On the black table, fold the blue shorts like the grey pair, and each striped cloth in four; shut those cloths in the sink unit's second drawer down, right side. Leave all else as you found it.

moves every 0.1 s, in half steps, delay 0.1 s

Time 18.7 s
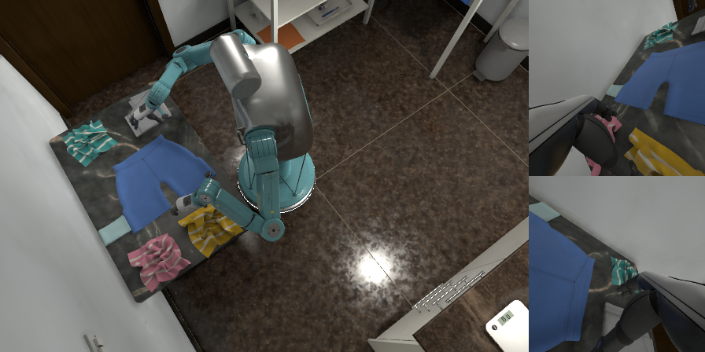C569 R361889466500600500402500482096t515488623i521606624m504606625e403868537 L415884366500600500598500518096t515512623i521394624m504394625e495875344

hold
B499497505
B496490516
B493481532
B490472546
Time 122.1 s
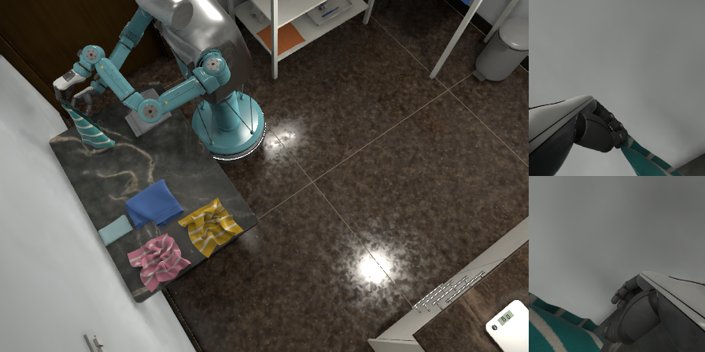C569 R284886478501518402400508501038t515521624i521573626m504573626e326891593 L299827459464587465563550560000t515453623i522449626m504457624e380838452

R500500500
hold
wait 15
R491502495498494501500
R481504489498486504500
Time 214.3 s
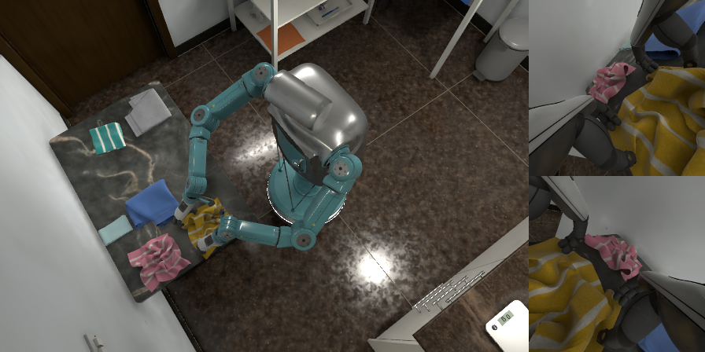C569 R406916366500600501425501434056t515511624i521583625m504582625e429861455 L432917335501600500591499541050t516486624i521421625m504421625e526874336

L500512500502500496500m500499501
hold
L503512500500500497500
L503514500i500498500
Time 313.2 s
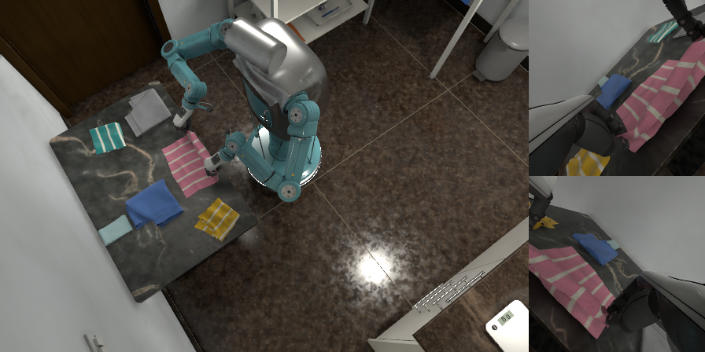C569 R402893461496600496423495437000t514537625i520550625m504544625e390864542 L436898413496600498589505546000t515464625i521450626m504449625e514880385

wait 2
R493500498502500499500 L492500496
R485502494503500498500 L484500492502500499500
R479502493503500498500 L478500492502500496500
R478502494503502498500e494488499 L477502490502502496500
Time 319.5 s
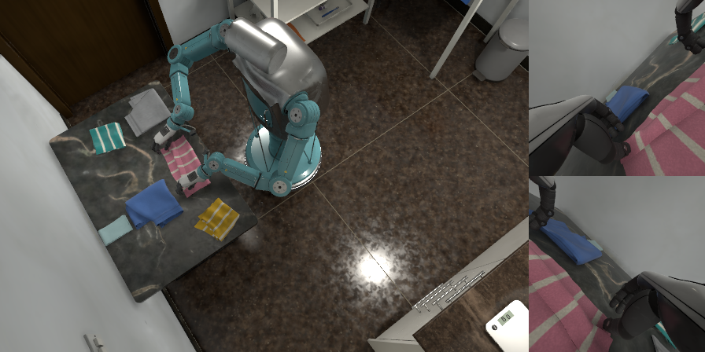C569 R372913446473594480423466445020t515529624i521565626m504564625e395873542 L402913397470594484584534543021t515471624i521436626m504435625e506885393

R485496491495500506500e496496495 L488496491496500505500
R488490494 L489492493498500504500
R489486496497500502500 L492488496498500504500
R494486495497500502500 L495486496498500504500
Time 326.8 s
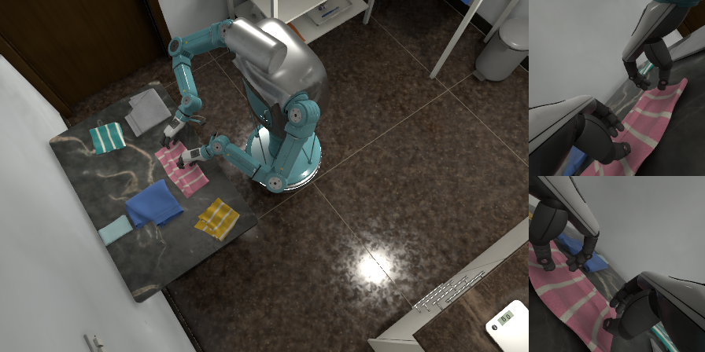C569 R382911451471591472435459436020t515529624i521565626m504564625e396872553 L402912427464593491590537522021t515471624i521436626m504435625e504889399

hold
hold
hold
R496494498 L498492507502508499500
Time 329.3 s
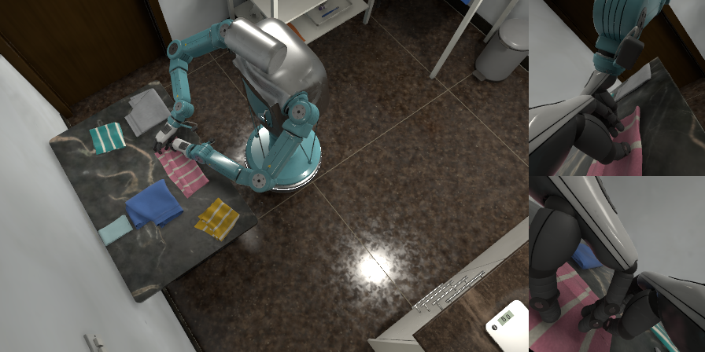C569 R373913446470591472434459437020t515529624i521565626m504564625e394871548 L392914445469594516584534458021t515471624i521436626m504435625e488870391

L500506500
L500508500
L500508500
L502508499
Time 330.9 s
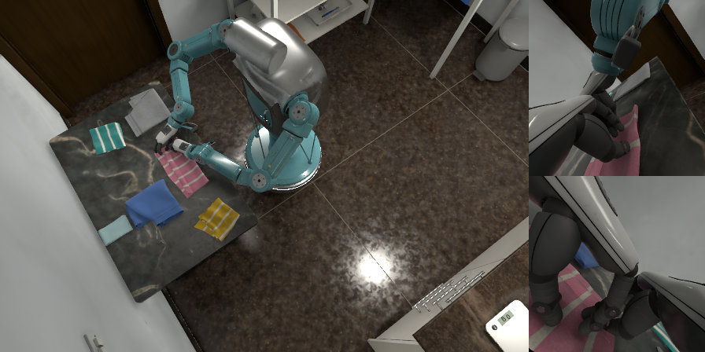C569 R373914445471592473434460437020t515529624i521565626m504564625e395872547 L392915445469594516584535458018t515469624i521436626m504435625e489871391

R495502496 Lt501507501
R489502496 Lt501507501
R484502495t501500500 Lt501507501
R481502495
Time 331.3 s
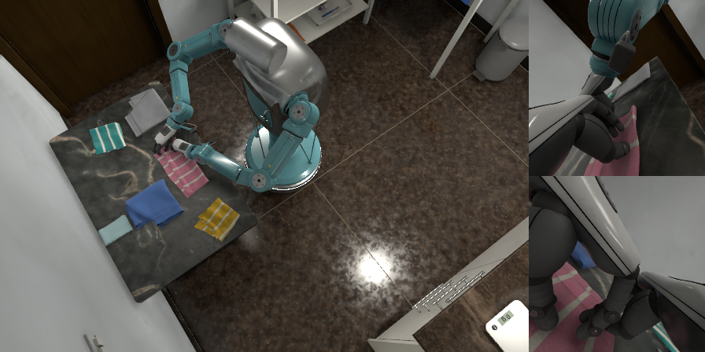C569 R371914445471592473434460437020t515529624i521565626m504564625e394872547 L392915445469594516584535458019t515469624i521436626m504435625e488871391

R479500493 Lt501508501
R478500494
R479502493t499500500
R481502495 Lt502508502
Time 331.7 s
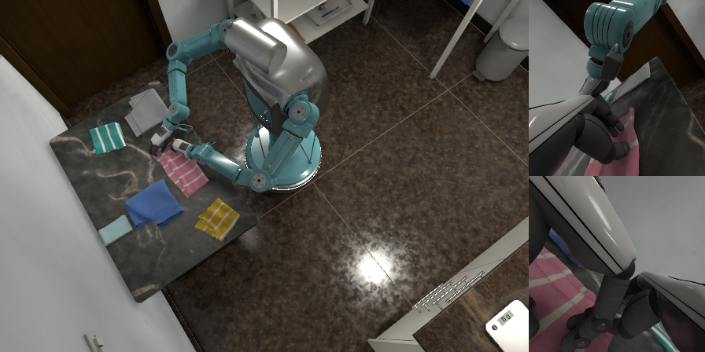C569 R367914444471592473433460437020t516529624i521565626m504564625e394871545 L392915445469594516584535458020t515470624i521436626m504435625e488871391

R484502495
R485502494
R488502494t498499500 L502510499
R486502495 Lt502508502
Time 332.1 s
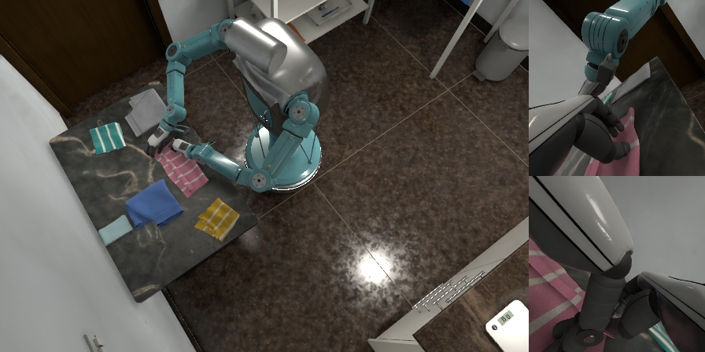C569 R364914442471592473434460437020t516530624i521565626m504564625e393871544 L392915445469594516584535458020t515470624i521436626m504435625e488871391

R486502495 Lt501509502
R489502496
R492502496
R493502498
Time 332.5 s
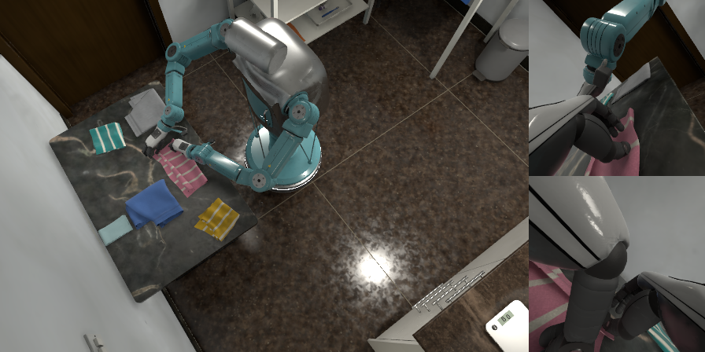C569 R362914442471592473433460437020t515529624i521565626m504564625e393870543 L392915445469594516584535458020t515470625i521436626m504435625e488871391

R496502498
L502510499
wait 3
R499504498t499500501
hold
R499506498 Lt501509501
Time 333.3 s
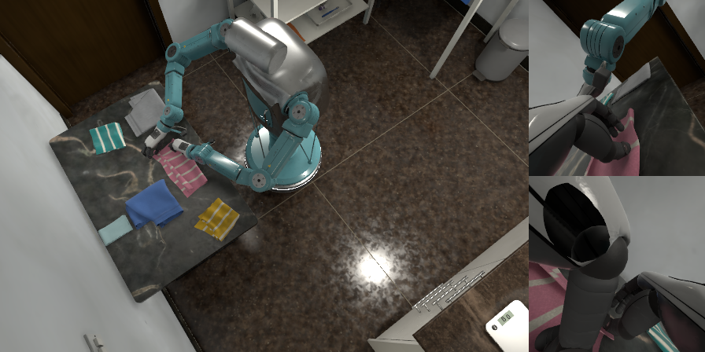C569 R361914441471592473434460437020t515530624i521565626m504564625e393870543 L392915445469594516584535458020t515471625i521436626m504435625e488871391

R498506501t500499500
hold
hold
Rt500497500
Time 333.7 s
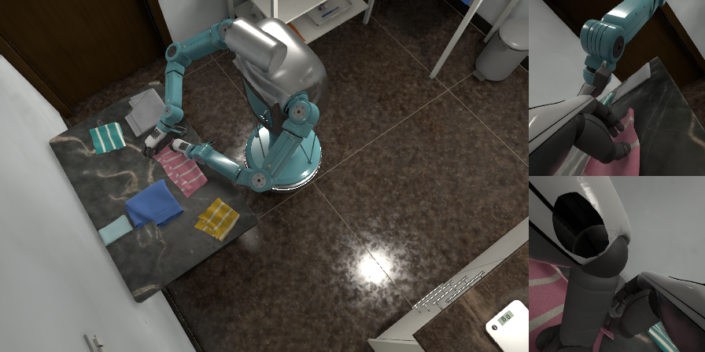C569 R361914441471592473434460437019t515531624i521565626m504564625e393870543 L392915446469594516584535458020t515471624i521436626m504435625e488871391

hold
hold
Rt499497501
hold
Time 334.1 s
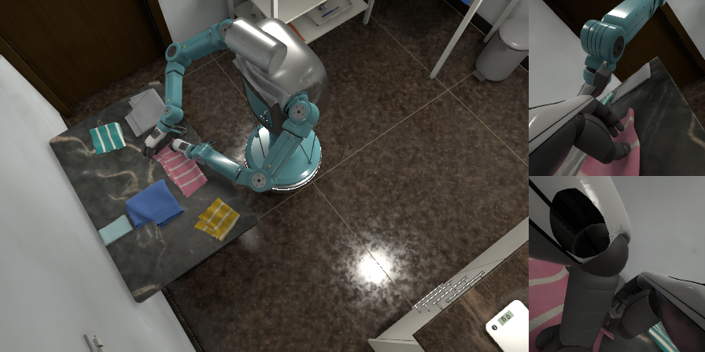C569 R361914441471592473434460437019t515530624i521565626m504564625e393870543 L392915446469594516584535458021t515471624i521436626m504435625e488871391

R499506498t499496501
hold
Lt501510501i500499500m500499500
L505506494500498500500t501514501i500495500m500495500
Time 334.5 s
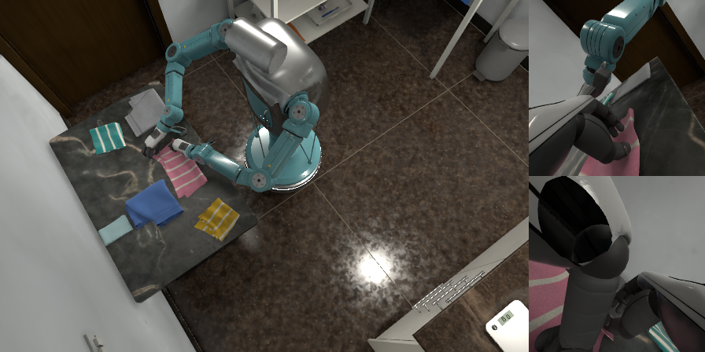C569 R361914441471592473434460437019t515530624i521565626m504564625e393870543 L392915446469594516584535458021t515471624i521436626m504435625e488871391

L507500487500494500500t501515501
Rt500496501 L506496482501492502500t501514501
L506492482501490502500t501511500
L506494478501486504500
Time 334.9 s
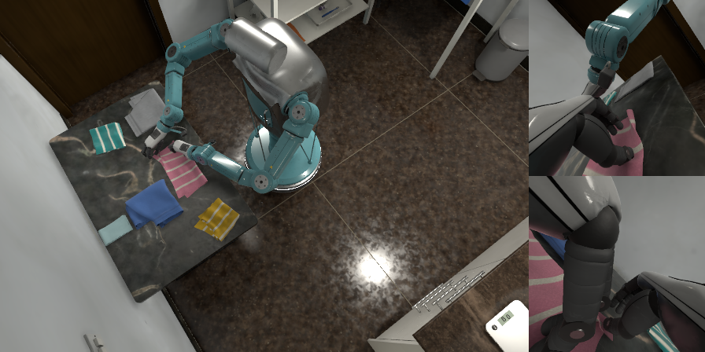C569 R361914441471592473434460437020t515530624i521565626m504564625e393870543 L393914443467593515585536462035t516481625i521431626m504431625e490872390

L502498476503482508500t500504500
Rt500495501 L496500475503478510500t499494500
L492502473501474512500t499491500
Rt500495500 L488502474503474513500t499491500
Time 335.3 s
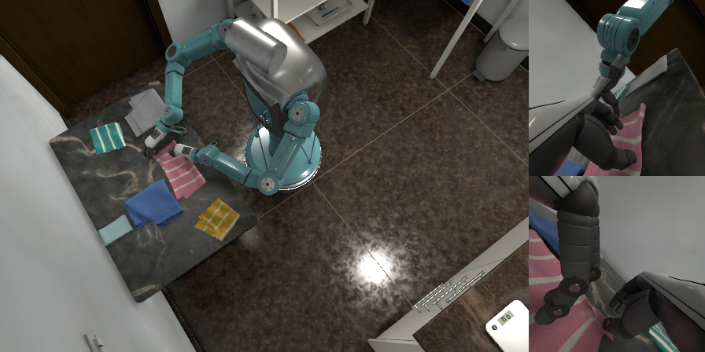C569 R361914441471592473434460437020t515530625i521565626m504564625e393870543 L392913438460591511588541475038t516483625i521431626m504430625e496878391

L486502475504476512500
L484502479502480509500
L484504482499484508500
L483504485499486508500
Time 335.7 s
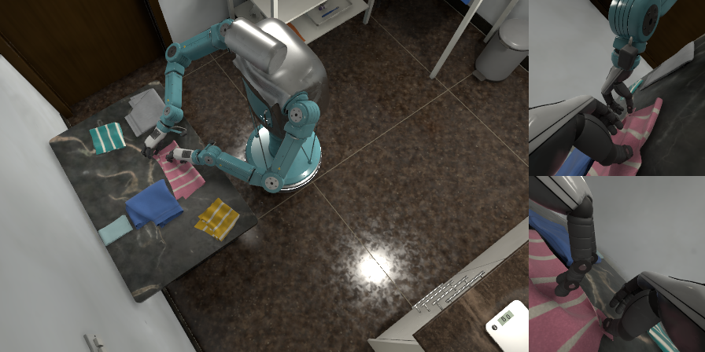C569 R361914441471592473434460437020t515529624i521565626m504564625e393870543 L389913433452588506587548490031t516476625i521431626m504430625e500886397

L486506485501488507500
L491504492501492504500
Rt499496502
Lt499500499
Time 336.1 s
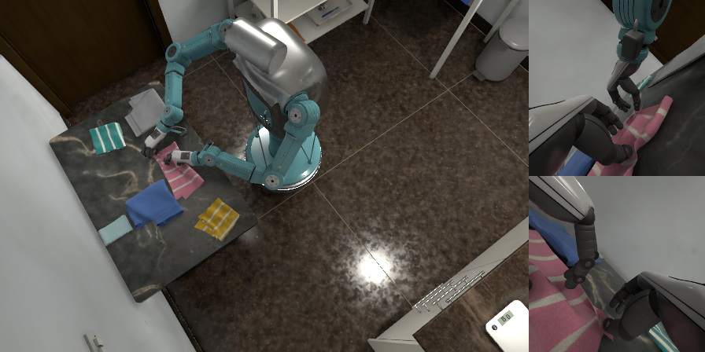C569 R361914441471592473434460437020t515529624i521565626m504564625e393870543 L387914430448585502585552497030t516475625i521431626m504430625e500890402

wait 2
R498508501500500500500 Lt499502500
L497502500
R498506501
hold
R498508501 L499502498t499502501
Rt500495500
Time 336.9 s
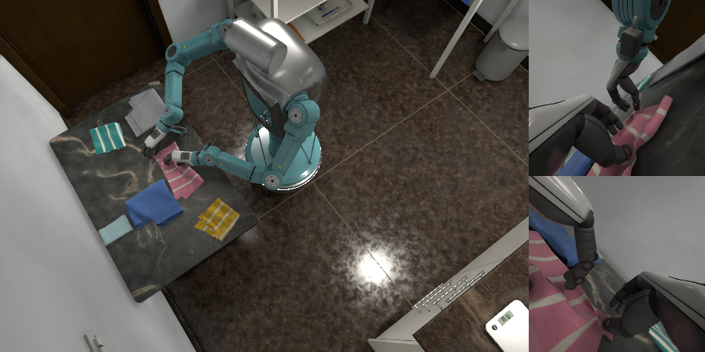C569 R361914441471591472434460437020t515530625i521565626m504564625e393870543 L386914430448585502585552497030t515475624i521431626m504430625e500890402

hold
L500504500
R500506500 L504504505
L506504511
L508502514
L508502514t501504501
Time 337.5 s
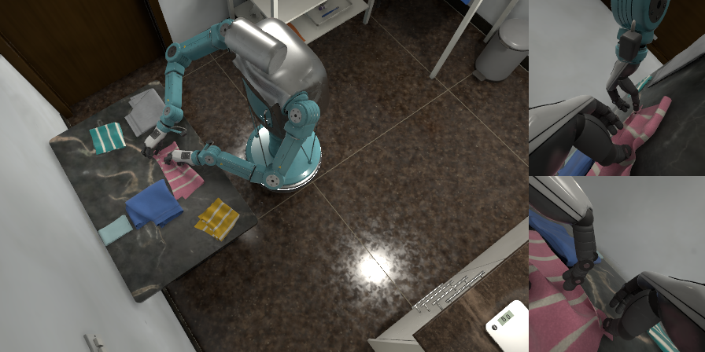C569 R361914441471592472434460437020t515529624i521565626m504564625e393870543 L387914431448585502585552497029t514474624i521431626m504430625e500890403

Rt499495501 L508502514
L508502514
L508502514
L508502514t501504500
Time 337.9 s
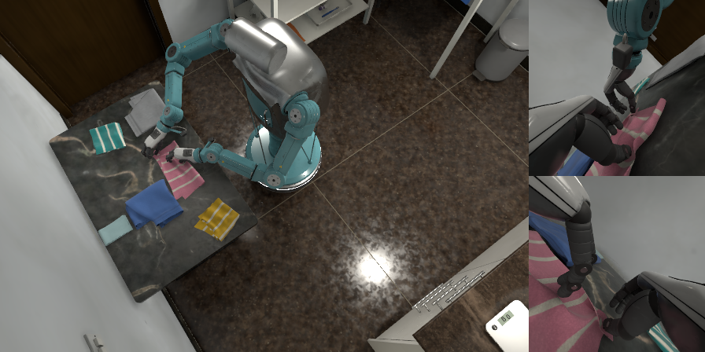C569 R361914441471591472434460437020t515529624i521565626m504564625e393870543 L389914434448585502585552497029t514475625i521431626m504430625e502892404

L508504514
L508504514t502504500
L508502514
L507502512
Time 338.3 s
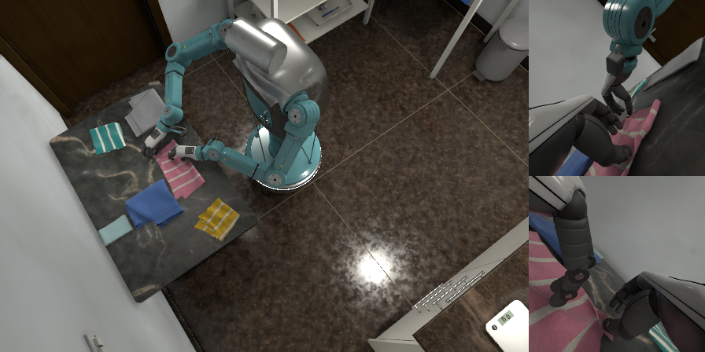C569 R361914441471591472434460437021t515529624i521565626m504564625e393870543 L391914437448585502585552497030t514475624i521431626m504430625e503893406

hold
hold
Rt500496502
hold
L500498500
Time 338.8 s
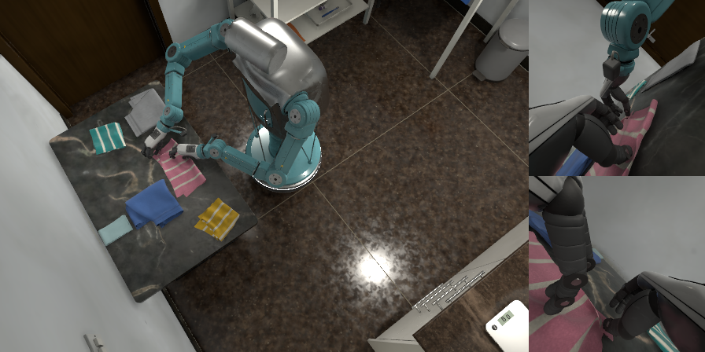C569 R361914441471591472434460437020t515529625i521565626m504564625e393870543 L392914438448585502585552497031t515476624i521431626m504430625e504894407

R496500501500498500500 L502482499
R493492501 L500464497500500497500t500502501e490482480
R492484499500496500500t499496500 L504454495499500496500t499499500
R490478497500492500500t499498499 L507452489499500493500t499497500
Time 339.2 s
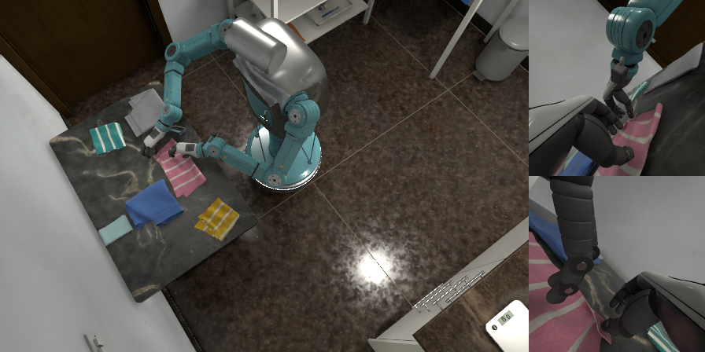C569 R360913441471592472434460436023t515526626i521565626m504564625e393870543 L392908438449586502586551497034t516479625i521431626m504430625e503892405

R489476499502488499500t500502499 L514458476500500490500
R487476500500486497500t500504499 L520464464500500487500
R489478499500486497500 L526470455500500487500
R492478499502488499500 L529478449500500487500
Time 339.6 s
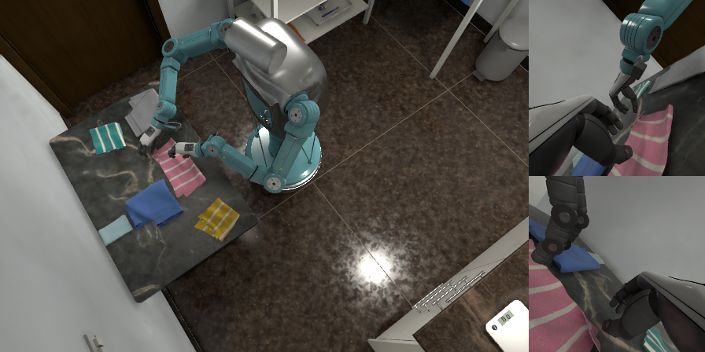C569 R358908441475592470440461430022t515528625i521565626m504564625e391865545 L396900432456590502590544497031t515476625i521431626m504430625e501887398

R493482501502490499500 L529488449500500490500
R494488499502490499500 L525494458499502493500
R497494500 L513498477
L502500493
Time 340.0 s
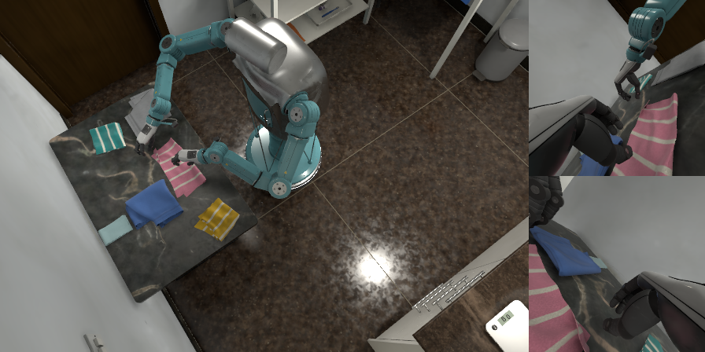C569 R356904440478593469445462425021t515529625i521565626m504564625e389860546 L402897422462592502592538496031t515476625i521431626m504430625e506881389

hold
L500500500
R501500502
R509500505500504500500 L502500499
R515500509498506501500 L502500496
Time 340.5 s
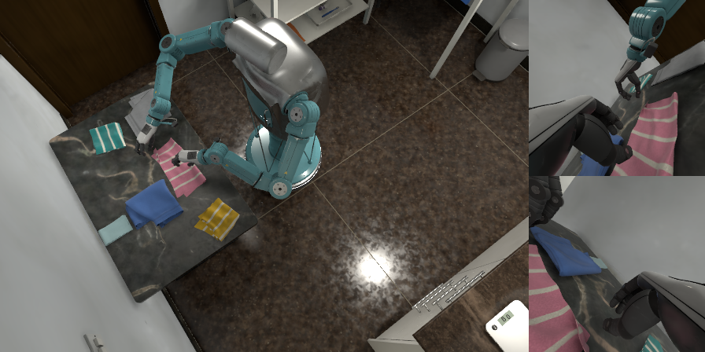C569 R357904441478593470445462426021t515529625i521565626m504564625e389860546 L402897422462592502592538496031t515476625i521431626m504430625e506881389

R517502509497506502500 L502500496
R519502511497506502500 L502500496500500497500
R519502511497506502500 L502498493
R519500511495508504500 L504498492500502500500
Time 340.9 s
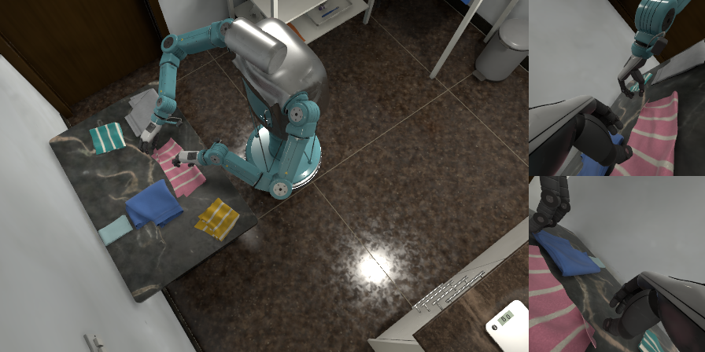C569 R361904443475592469442460429021t515529625i521565626m504564625e390863548 L403897421463593502593537496031t515476625i521431626m504430625e506880388

R519502511495508504500 L504498492
R517504512497508502500e505510509 L505498491
R517514512e505508509 L506498488500502497500e505488486
R516522511e506510508 L506498485e506484485
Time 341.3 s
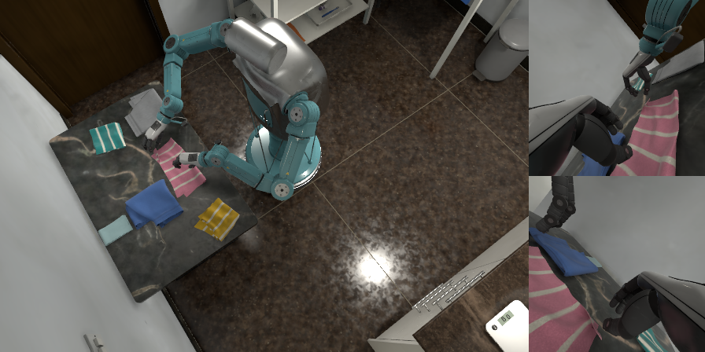C569 R364905445471590468439456434021t515529625i521565626m504564625e392866550 L404897419463593502593537495031t515476625i521431626m504430625e508879387

R511528507 L508496484
R501530502 L509496483499502498500
R491526495 L508496481
R481518489 L510496480500502497500
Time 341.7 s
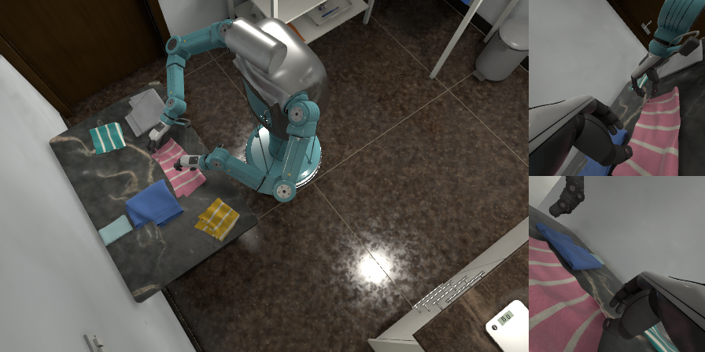C569 R366911446471590468439457434021t515529625i521565626m504564625e393869552 L405896415464593502593536493031t515476625i521431626m504430625e510876384

R476512486 L508496484
R475506484 L506498488500502500500
R475502487 L504500489500502500500
R477500487 L505498491
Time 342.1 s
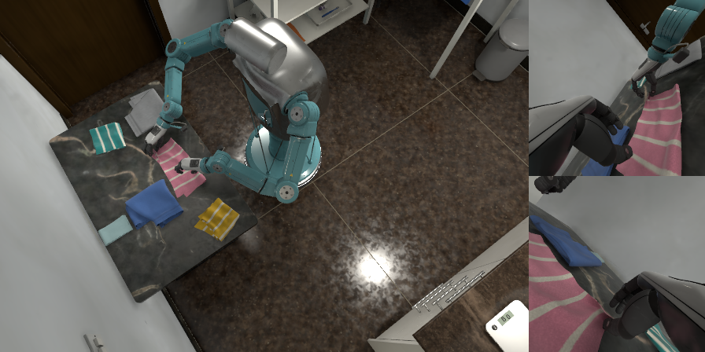C569 R361913444471590468439457433021t515529625i521565626m504564625e393869548 L407896412465594503593535492031t515476625i521431626m504430625e512874382

R480500488 L505496491499502498500
R481500489 L504498489
R483500491 L504500489502502499500
R484500489 L504498492
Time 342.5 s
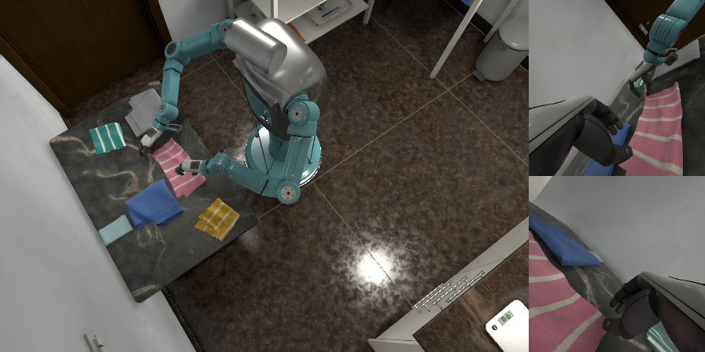C569 R356913441471590468439457433021t515529625i521565626m504564625e393869545 L408895410466594503594534491031t515476625i521431626m504430625e513873380

R485500491 L504498492500502500500
R487500493 L502498493
hold
L502500499
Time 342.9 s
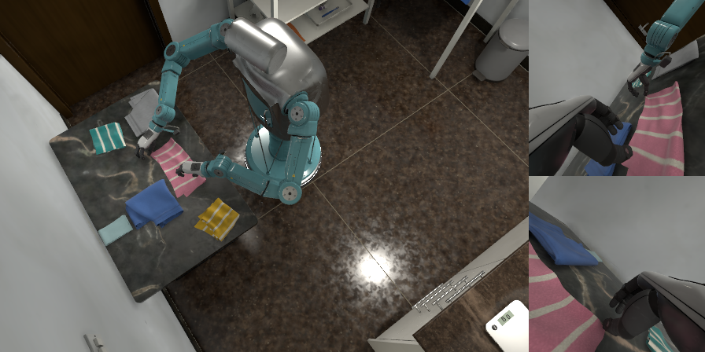C569 R353913439471590468439457433021t515529625i521565626m504564625e392869543 L409895408466594504593534490031t515476625i521431626m504430625e514872379

hold
L500500500
R500496500500498500500t500497500i500503500m500504500 L502500496
R497484500503492498500t500491500i500509500m500510500 L510500480499506498500
R496472501505486496500t500486500i500514500m500514500e479458506 L517500464499512498500
